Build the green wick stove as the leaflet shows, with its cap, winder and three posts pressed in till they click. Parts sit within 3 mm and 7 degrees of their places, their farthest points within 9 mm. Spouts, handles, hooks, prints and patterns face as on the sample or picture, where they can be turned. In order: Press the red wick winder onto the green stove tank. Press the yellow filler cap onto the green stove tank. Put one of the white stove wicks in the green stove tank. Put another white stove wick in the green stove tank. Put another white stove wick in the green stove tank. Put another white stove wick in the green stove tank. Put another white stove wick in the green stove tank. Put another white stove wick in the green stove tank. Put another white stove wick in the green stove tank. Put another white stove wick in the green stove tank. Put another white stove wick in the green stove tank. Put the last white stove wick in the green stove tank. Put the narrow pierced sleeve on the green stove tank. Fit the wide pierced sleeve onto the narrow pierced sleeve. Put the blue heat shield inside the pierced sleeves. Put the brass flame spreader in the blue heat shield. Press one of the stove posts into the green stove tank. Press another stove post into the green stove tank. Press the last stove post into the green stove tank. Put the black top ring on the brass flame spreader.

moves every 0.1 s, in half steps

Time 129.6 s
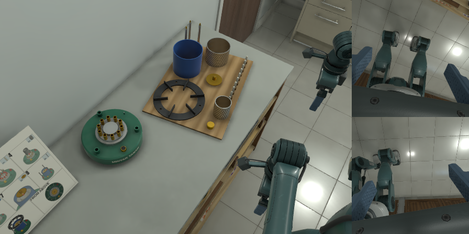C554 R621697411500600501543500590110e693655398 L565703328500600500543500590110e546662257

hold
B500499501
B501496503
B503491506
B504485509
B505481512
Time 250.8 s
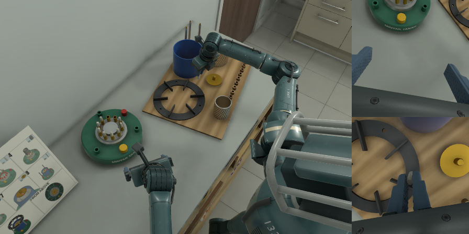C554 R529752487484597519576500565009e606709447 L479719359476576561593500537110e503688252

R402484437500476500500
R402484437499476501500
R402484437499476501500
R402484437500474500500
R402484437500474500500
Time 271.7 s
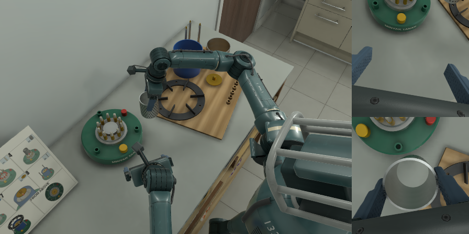C554 R475732431476597497485500599071e560697446 L479719359476576561593500537110e503688252

R394490471
R394492471e402480446
R394494471e406478436
R399500474
R409508478
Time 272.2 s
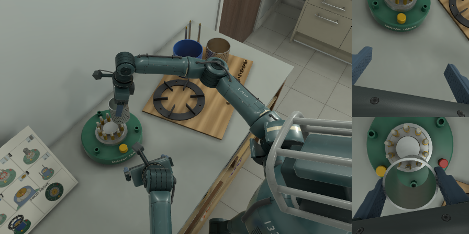C554 R448730423476597496485500599071e534692430 L479719359475576561593500537110e503687252

R438518486
R466520495
R487512502499500501500
hold
R500500500
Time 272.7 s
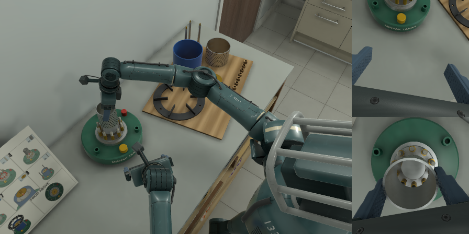C554 R439734421476597496485500599071e526694422 L479719359476576561593500537110e503687252

hold
R500502500
R500514500501500501500
R500530500
R500546500
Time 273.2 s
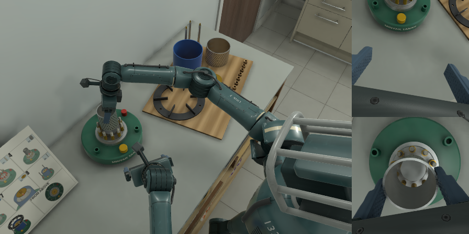C554 R438738421475597497485500599071e526695423 L479719359476576561593500537110e502688252

R500552500
R500544500
R500530500
R500524500
R500522500
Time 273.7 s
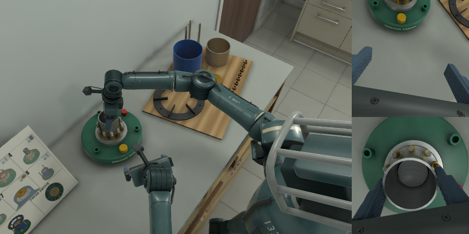C554 R438748421475597497485500599071e527700424 L479719359476576561593500537110e502687252

R500514500
hold
hold
R500504500500500500516
hold
R499500501
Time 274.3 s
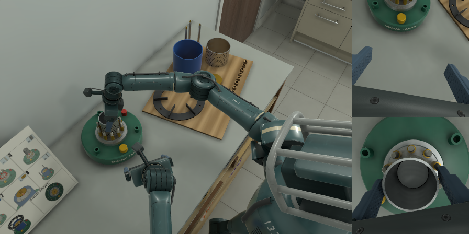C554 R438749421475597497485499599084e527701424 L479719359476576561593500537110e502688252

R500494500
R500482500e501482499
R500468500e500480497
R503452503e500476497
R510446510500500500460
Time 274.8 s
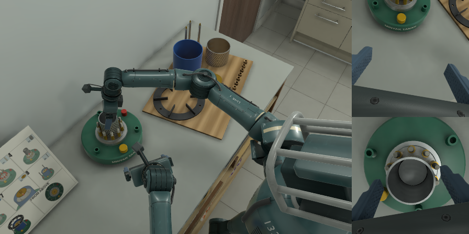C554 R439743421475597497485499599087e527697424 L479719359476576561593500537110e503688252

R531456531500504500460
R556472555500510500460
R573488572501516501500
R578498577500518503500
R581502580499518501460
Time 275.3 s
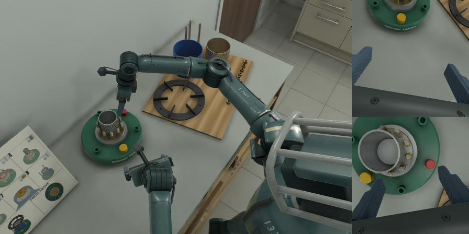C554 R451736433474597499493499600080e541696437 L479719359476576561593500537110e503688252

R581504580499516501460
R581504580500516500460
R581504580500516500460
R580504581499518501466
R581506580500518503500
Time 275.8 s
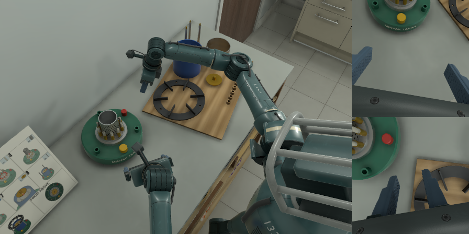C554 R474737456472596503510500600031e563700447 L479719359476576561593500537110e503688252

R581506580500516503500
R581506580501516501500
R580506581500516500500
R580504579500516500500
R581504580500516503500
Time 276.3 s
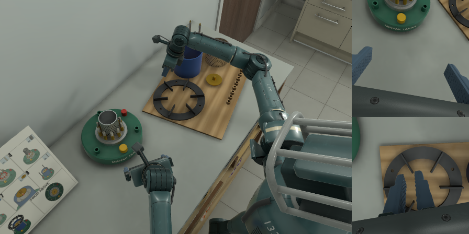C554 R493738475471596507523500597015e580704450 L479719359476576561593500537110e503688252

R580504581500516503500
R580504581501518501500
R580506581501518501500
R581504580501516501500
R581504580501516501500e525512497 Le500498500
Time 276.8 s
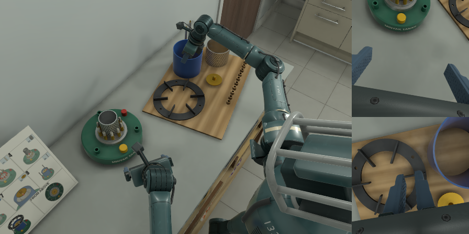C554 R517739499471595512539500592015e592706450 L479719359476576561593500537110e503688252

R581506580501518501500
R580506581501518501500
R581506583501518501500
R580506581501516501500
R576512577503516503500
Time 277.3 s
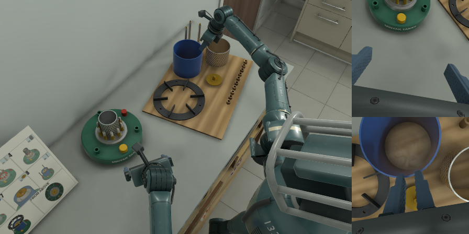C554 R538741520471594517553501585015e594707450 L479719359476576561593500537110e503687252

R568520570503516503500
R546524548501510501500
R524524527
R509514511
hold
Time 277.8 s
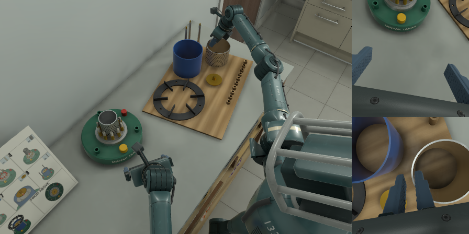C554 R549746531471594520559501581015e590706450 L479719359476576561593500537110e503687252

hold
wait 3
R499502499
hold
hold
hold
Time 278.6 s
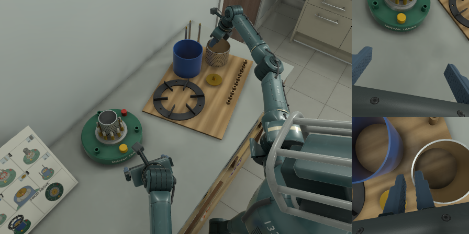C554 R549746531472594520559500581015e591706450 L479719359476576561593500537110e503687252

R500516497
R501534496501502499500
R504554496
R503564497
R501554499
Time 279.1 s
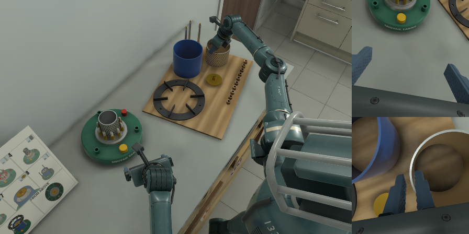C554 R549758530473594521559499581015e595707450 L479719359476576561593500537110e503687252

R501534499500500500485
R501516499
R500506500
hold
R500496500
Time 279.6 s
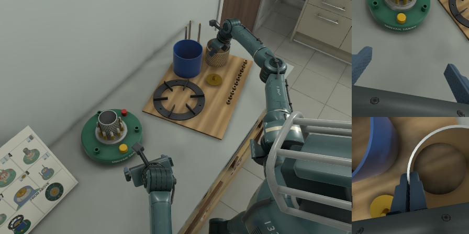C554 R550761530473594521559499581002e595708450 L479719359476576561593500537110e503687252

R500484500
R500466500
R497438497
R496412493
R493396484
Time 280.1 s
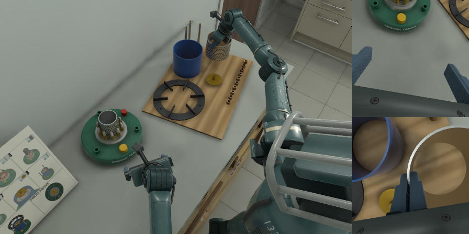C554 R549746529473594521559500580002e595707450 L479719359476576561593500537110e503687252

R491390477
R484394465501494499500
R477402452500488500500
R468416435500482500500e497504500
R463430421500480500500e504510499 Le499504501
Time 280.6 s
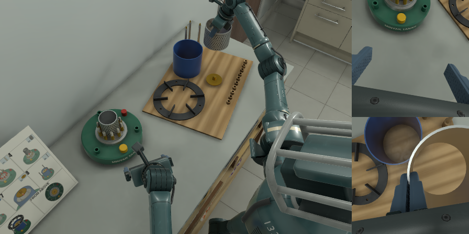C554 R544721516471594518552499585002e594705450 L479719359476576561593500537110e503688252

R455448408500478500500
R448462404500478500500
R441478403499480499500
R434484404499482499500
R430490406499482499500
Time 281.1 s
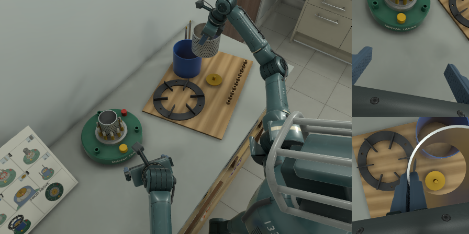C554 R531713495469594514539499592002e596706450 L479719359476576561593500537110e502688252

R427492409500480500500
R423496410499476501500
R422498412499472501500
R420500413499474499500
R419500414499476499500
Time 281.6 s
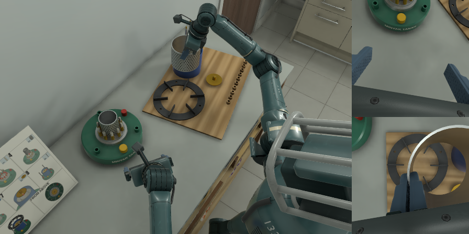C554 R509712470467594506517500599002e589704450 L479719359476576561593500537110e502688252

R419502417500476500500
R419504420501476501500
R417504421499478501500
R417504421499480501500e438482492
R417506421500480500500e436476488
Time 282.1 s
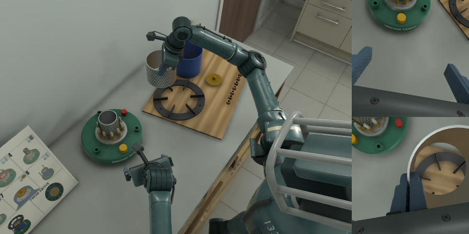C554 R487713448466594499496500600002e573700449 L479719359476576561593500537110e502688252

R419504423501478501500e433480485
R419504423500478500500e428482479
R419506423500480500500
R419504423501480501500
R417504421500480503500
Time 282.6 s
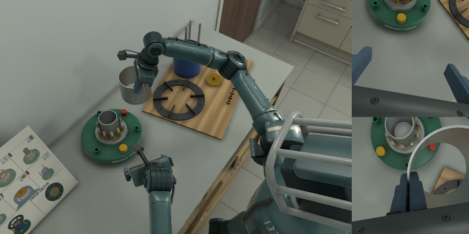C554 R466715428467594492477500597002e554695443 L479719359476576561593500537110e502688252

R417506421500480500500
R419508423500478500500
R423514427501478501500
R432520435500482503500
R453522457500490503500
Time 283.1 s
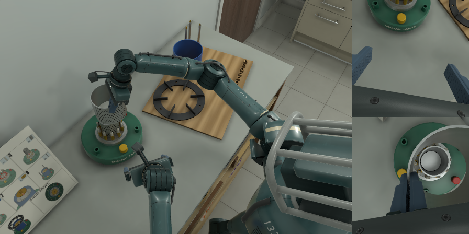C554 R446719409468594486460500592002e534693430 L479719359476576561593500537110e502688252

R474522478
R490514493
R499506499500500500500
hold
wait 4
R501498501
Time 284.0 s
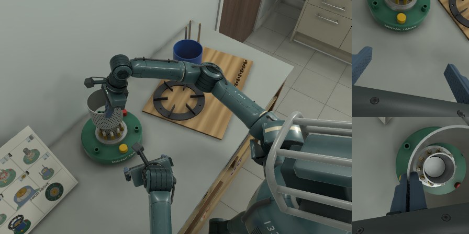C554 R444721407468594486460500591002e532694428 L479719359476576561593500537110e502688252

hold
hold
hold
R500512500
R500526500503500500500e501504504
R499542501e504510507
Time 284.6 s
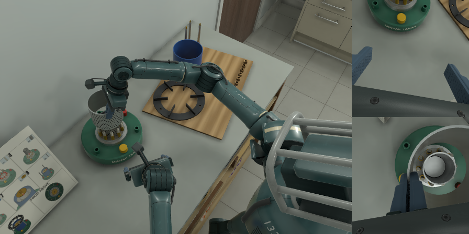C554 R444724408468594486460500592002e532695429 L479719359476576561593500537110e502688252

R499550499503500500500e504516507
R500556500e506522508
R500556500
R500556500
R500554500
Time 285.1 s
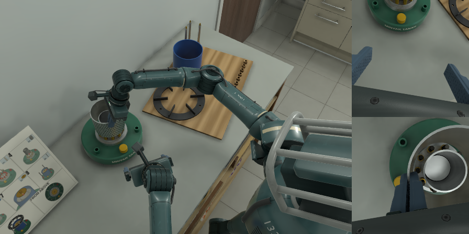C554 R444738408468594487460499591002e534700431 L479719359476576561593500537110e502688252

R500544500
R500532500
R500524500
R500520500
hold
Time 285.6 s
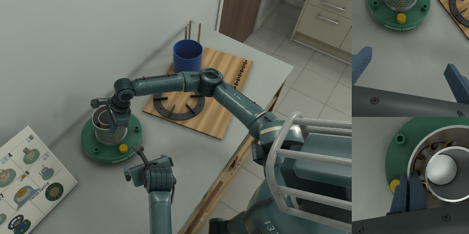C554 R444747407468594487460499591002e534704432 L479719359476576561593500537110e502688252

R501504501
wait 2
R501502501500500500510
hold
R500500500
R499494499
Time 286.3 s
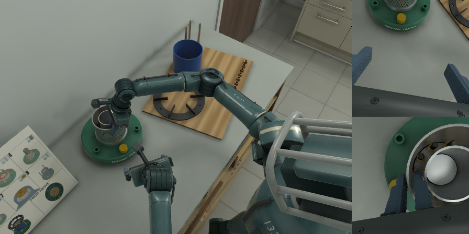C554 R444747408468594487460499591012e534705432 L479719359476576561593500537110e502688252

R499482499
R501468501
R506454506
R513448515501500499505
R531460542501506499500e527480521
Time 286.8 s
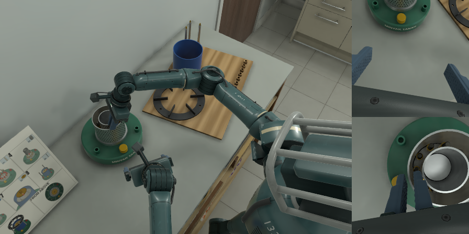C554 R445740408468594487460498591012e535701432 L479719359476576561593500537110e502688252

R550476569500512497500e548488536
R564492589500514497500e565498545
R569500593500514497500e570504543
R569506593500514497500e574508539
R570506594500514497500
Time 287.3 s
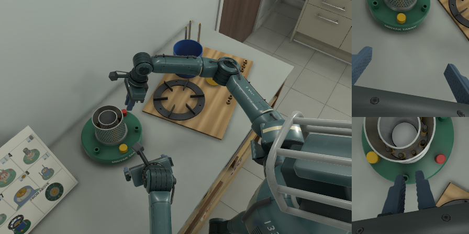C554 R459735428469595491469499595017e551701443 L479719359476576561593500537110e502688252

R570508594500514497500
R570506594500514497500
R570506594501514496500
R570506594501514496500
R567506594500514497500
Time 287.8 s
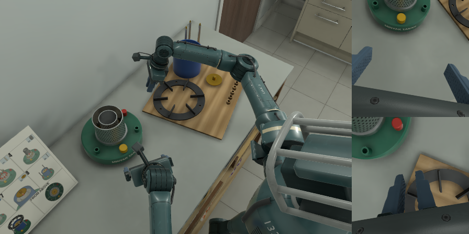C554 R479737455470595496483499599017e568703449 L479719359476576561593500537110e502688252

R567506594500514497500
R570506594500514497500
R570506594500514497500
R569506593500516497500
R569506593500516497500
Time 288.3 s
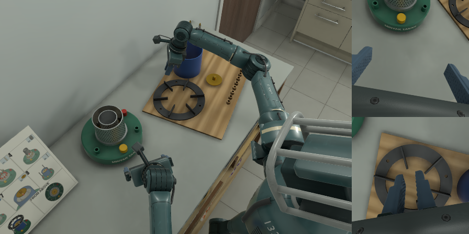C554 R496739478472596498495500600017e579704450 L479719359476576561593500537110e502688252

R570508594500514497500
R569510593501514496500
R566514590501514496500
R557520579500514497500
R540526556
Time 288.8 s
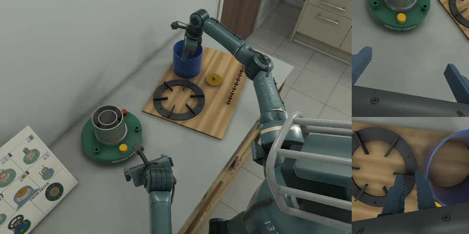C554 R515742504475597502509501600017e581704450 L479719359476576561593500537110e502688252

R521526532501504499500
R507516513
hold
hold
hold
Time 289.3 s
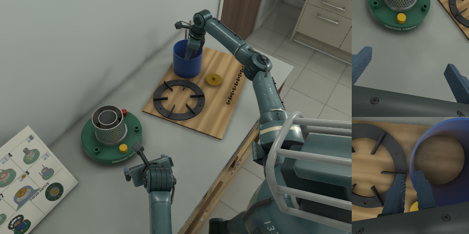C554 R518746508476597502511500599017e580704450 L479719359476576561593500537110e502688252

R500514500
R499528501
R499532501501500499500
R500526500501500499483
R501516499
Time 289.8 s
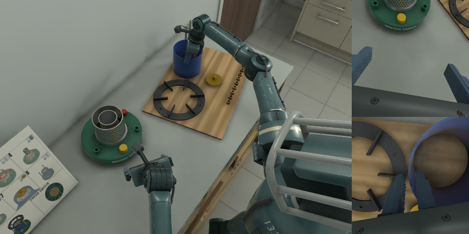C554 R518752508476597503510499599016e581705450 L479719359476576561593500537110e502688252

R500508500
R500500500
R500496500
R500484500
R497466497
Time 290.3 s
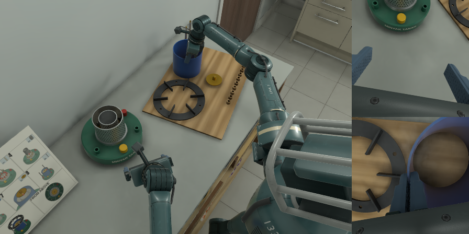C554 R518751508476597503511500599003e581705450 L479719359476576561593500537110e502688252

R489438486
R480418475
R466412455501498501500
R456418440501496501500
R447432428500492500500e486484497 Le501500499
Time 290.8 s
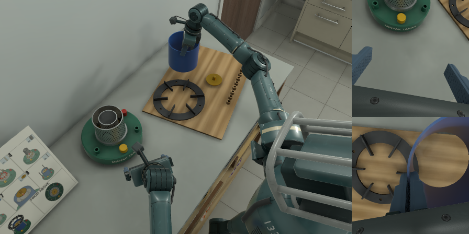C554 R511732499476597503510500600003e578703450 L479719359476576561593500537110e502688252

R443442421500492500500
R439450417500492500500
R439456414500492500500
R437460416501492501500
R437464413501492501500
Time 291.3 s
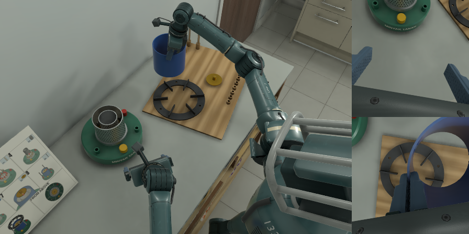C554 R496720478476597501503500600003e570699449 L479719359476576561593500537110e502688252

R436466411500494500500
R436468411500494500500
R434472413500492500500
R436476411501492501500
R436478411501494501500
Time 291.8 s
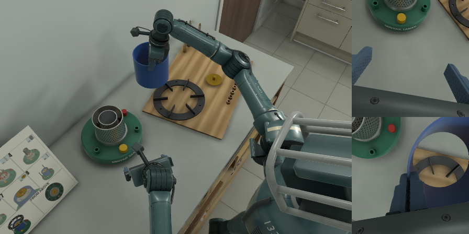C554 R479712454476597499497500600003e557695444 L479719359476576561593500537110e502688252

R434480410500494500500e445478471
R433484411500494500500
R433486411501494501500
R434490410501494501500
R433492409500492500500
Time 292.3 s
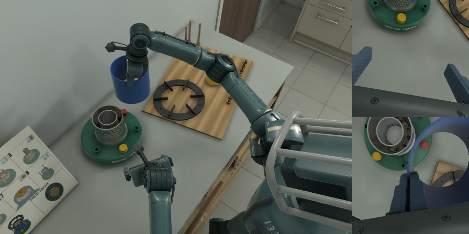C554 R461709431476597498492500600003e541691435 L479719359476576561593500537110e502688252

R433494409500492500500
R434496410501494501500
R437500416501494501500e450484440
R443508424501494501500
R460516447
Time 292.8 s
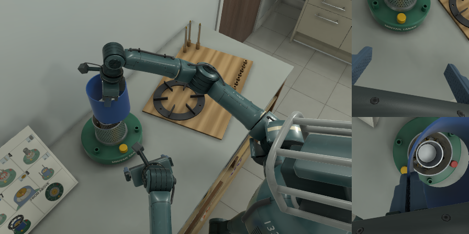C554 R444709408476597496485500599003e525687419 L479719359476576561593500537110e502688252

R479520470
R493512490
R499504499
hold
hold
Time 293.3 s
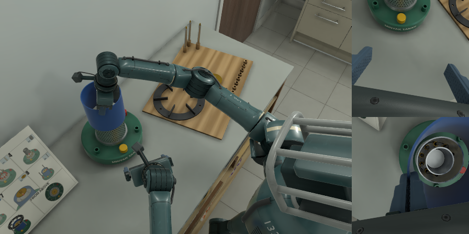C554 R441712404476597496485500599003e523688417 L479719359476576561593500537110e502688252

R501514501
R501532501
R501548501
R501556501
R500560500
